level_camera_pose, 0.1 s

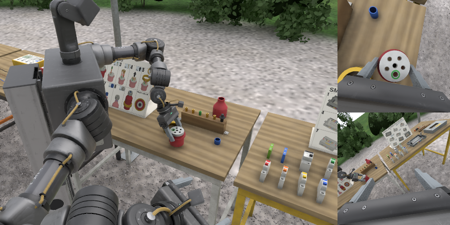R 79 488 407, 63 42 66, 62 25 -75, 110. L 35 759 1028, 41 88 -22, -48 0 -88, 81. Base. Camera 1684, 0 53 85, 100 0 0
R520622352563542566562525425110 L509690507541588478452500412081 B500500500

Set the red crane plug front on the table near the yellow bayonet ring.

L509691507541588478452500412076
